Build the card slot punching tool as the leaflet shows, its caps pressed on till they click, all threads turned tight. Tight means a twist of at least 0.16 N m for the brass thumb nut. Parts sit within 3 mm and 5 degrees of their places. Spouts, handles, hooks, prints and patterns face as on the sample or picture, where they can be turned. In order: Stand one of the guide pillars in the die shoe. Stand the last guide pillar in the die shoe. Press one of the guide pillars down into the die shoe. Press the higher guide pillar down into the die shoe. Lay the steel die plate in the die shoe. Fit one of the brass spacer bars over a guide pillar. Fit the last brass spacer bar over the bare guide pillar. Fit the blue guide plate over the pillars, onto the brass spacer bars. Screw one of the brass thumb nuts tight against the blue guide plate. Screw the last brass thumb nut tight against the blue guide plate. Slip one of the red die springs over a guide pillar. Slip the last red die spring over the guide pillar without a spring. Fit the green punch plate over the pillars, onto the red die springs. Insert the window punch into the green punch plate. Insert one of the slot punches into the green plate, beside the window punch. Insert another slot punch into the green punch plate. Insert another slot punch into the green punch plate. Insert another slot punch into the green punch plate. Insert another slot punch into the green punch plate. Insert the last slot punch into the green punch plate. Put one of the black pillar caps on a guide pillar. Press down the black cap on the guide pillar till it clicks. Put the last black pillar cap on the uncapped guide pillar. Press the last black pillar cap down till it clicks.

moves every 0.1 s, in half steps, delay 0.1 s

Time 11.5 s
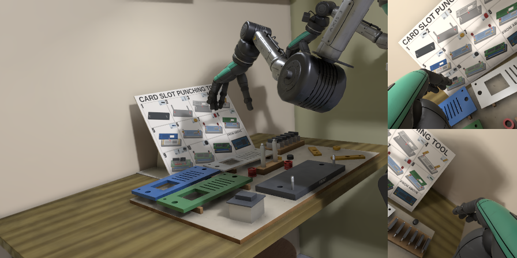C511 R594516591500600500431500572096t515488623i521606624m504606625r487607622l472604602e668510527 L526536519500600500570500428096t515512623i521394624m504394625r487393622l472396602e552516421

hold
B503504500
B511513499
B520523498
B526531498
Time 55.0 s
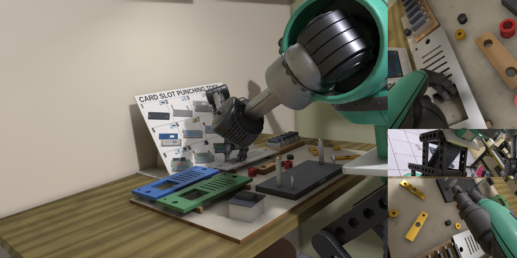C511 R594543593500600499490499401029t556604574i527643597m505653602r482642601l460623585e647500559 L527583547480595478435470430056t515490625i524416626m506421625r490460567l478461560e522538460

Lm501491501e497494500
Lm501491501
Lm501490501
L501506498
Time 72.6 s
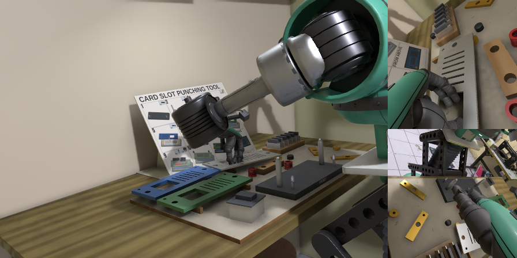C511 R594543593500600499490499401029t556604574i527643597m505653602r482642601l460623585e648500559 L526585543499600500447500415024t515473624i524435625m506434625r490460566l478461560e500532441

L510506503500494500500m500499500
L510504503500494500500
L510502503498494499500
L510500503498494499500
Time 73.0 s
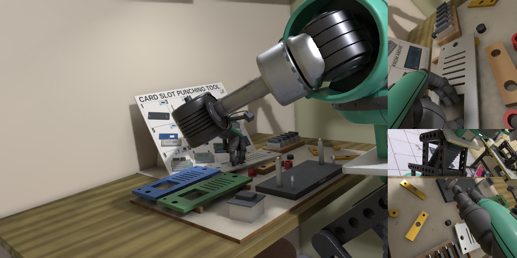C511 R594543593500600499490499401029t556604574i527643597m505653602r482642601l460623585e648500559 L528585544500600501451500413023t515473624i523436625m506434625r490460566l478461560e501532441

L510500503500494500500i500497501
L510500503502494501500i500496501
L510500503500494500500
L510502503500494500500t502499500i501495501
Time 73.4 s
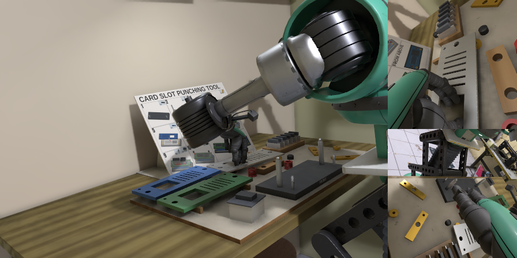C511 R594543593500600499490499401029t556604574i527643597m505653602r482642601l460623585e647500559 L530585544500600500455500411023t514473624i523436625m506434625r490460566l478461560e501532441

L510502503500494500500t502500501
L510500503500494500500
L510500503i501494502
L509502504499496502500t503500500
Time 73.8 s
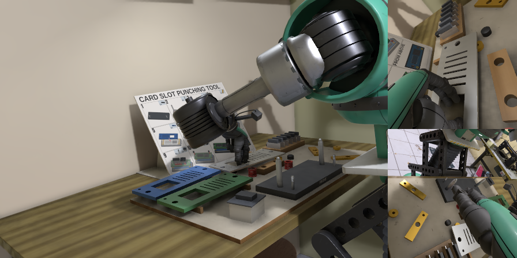C511 R594543593500600499490499401029t556604574i527643597m505653602r482642601l460623585e647500559 L532585545500600501459501409023t514472625i523435625m506434625r490460566l478461560e501532441

hold
Lt502501500i501494501
hold
L500500500
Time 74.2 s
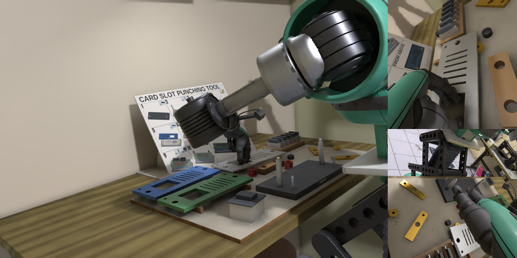C511 R594543593500600499490499401029t556604574i527643597m505653602r482642601l460623585e648500559 L533585545500600500461500408023t516471624i524433626m506434625r490460566l478461560e502532442

Lt501502500i500497500
hold
Lt500502500i500499499
L499494502496502502500
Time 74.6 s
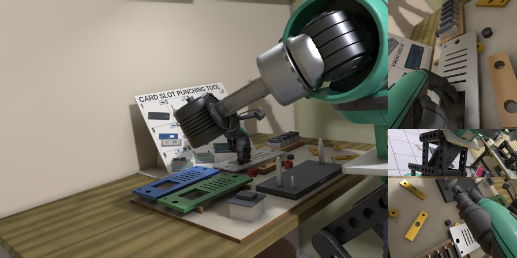C511 R594543593500600499490499401029t556604574i527643597m505653602r482642601l460623585e648500559 L533586545500600500461500408025t516472624i524431626m506434625r490460566l478461560e502532442

L496488502489508504500t500503500i500498499m500498500
L491484498485514506500t499503500i500499500m500497500
L490484493484516508500t499502500i500501500
L490488487486520509500t499503500i500499500m500496500
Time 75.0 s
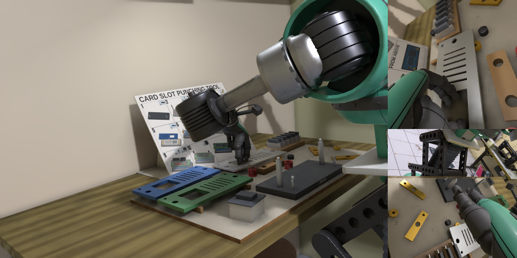C511 R594543593500600499490499401029t556604574i527643597m505653602r482642601l460623585e648500559 L532583545496600492455491411030t516475624i524430625m506431625r490460566l478461560e502530445

L488494483490522507500t499501500i500499500m500498500
L484500481492522504500t500505500i500495500m500495500
L483500482495524504500t500501500i500499500m500499500
L483500482496522502500t500506500i500495500m500495500
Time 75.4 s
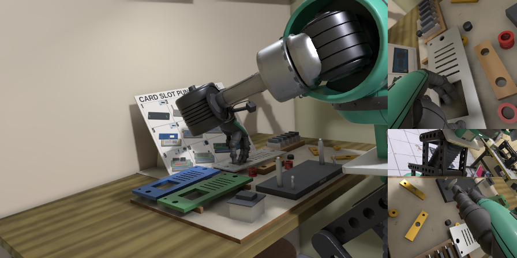C511 R594543593500600499490499401029t556604574i527643597m505653602r482642601l460623585e648500559 L529582541489598486442483421036t515479624i524427625m506427625r490460566l478461560e502527448

L483502482499516502500t500501500i500499500m500499500
L485504484500512500500t500506500i500494500m500494500
L486502485500508500500t500501500i500499500m500499500
L488502486t500506500i500494500m500495500
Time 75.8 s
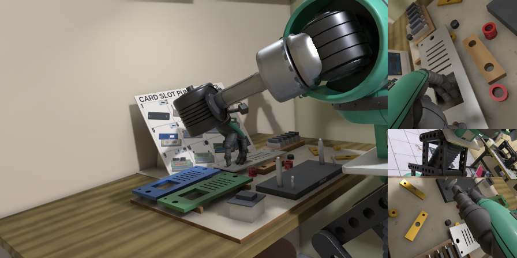C511 R594543593500600499490499401029t556604574i527643597m505653602r482642601l460623585e648500559 L525583537487598487433481428046t515483624i524423625m506422625r490460566l478461560e501527445

L490504490501500498500t500501500i499500500m500499500
L493506492t500506500i500494500m500494500
L495506494502500497500t500505500
L496508495504500495500i500496500
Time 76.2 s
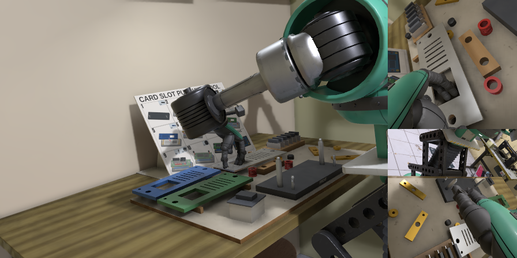C511 R594543593500600499490499401029t556604574i527643597m505653602r482642601l460623585e648500559 L523584536488598488432482428053t515487624i524419625m506419625r490460566l478461560e500528444

L497512498506500495500
L498512499506500495500
L501512498t500498500i500501500m500501500
L500506500501500498500t500496500i500502500
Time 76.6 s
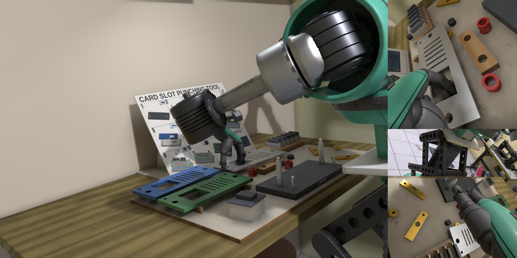C511 R594543593500600499490499401029t556604574i527643597m505653602r482642601l460623585e648500559 L523586535491599492432488428058t515490624i524417625m506416625r490460566l478461560e500530441

L498502499t500499500i500501500
L497500498t500498500i500501500m500501500
L495500496499500502500t501487499i500506500m500506499r500500499l501500499
L495500496498500503500t502475496i499513499m500512498r500500497l501500497
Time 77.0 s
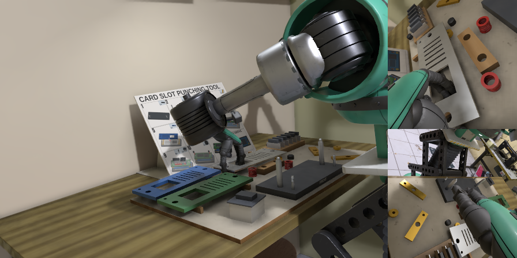C511 R594543593500600499490499401029t556604574i527643597m505653602r482642601l460623585e648500559 L522587535491599492432488428051t515484624i524419625m506419625r490460566l478461559e500530441

L495500496498500503500t503464489i498520496m499519495
L497498498496500502500t503470490i499517497r500500497l501500497
L497498500495500504500t502477493i499514498m500512497r500500497l501500498
L499490502492500507500t501486496i499513498m500507499l501500498
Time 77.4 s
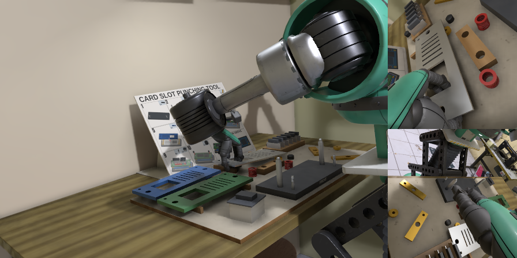C511 R594543593500600499490499401029t556604574i527643597m505653602r482642601l460623585e648500559 L522587534490599489432485428017t516463620i523430624m506433622r490460562l479461556e500530441

L500484500488500513500t500498501i499508499m500503501r500500498l500500498e502474524
L500480503481500519500t500498500i500503500m500502500r500500499l500500499e507466538
L500478503479500522500t501497499i500499500m500501499r500500501l500500501
L503480502479500522500t501496498i500499500m500502498
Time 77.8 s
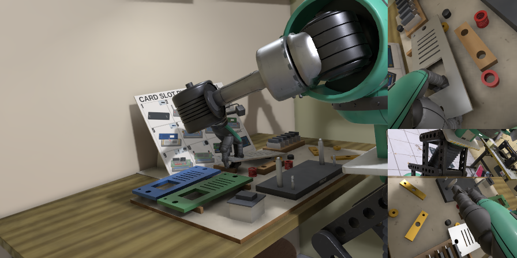C511 R594543593500600499490499401029t556604574i527643597m505653602r482642601l460623585e648500559 L521584535480596479434471431020t515466622i523430624m506432624r490460560l479461554e501525446

L503482502477500521500i500500499
L504488505482500517500i500501500
L505494504490500510500i500501500
L505496504490500510500t501497498i500500501m500499500
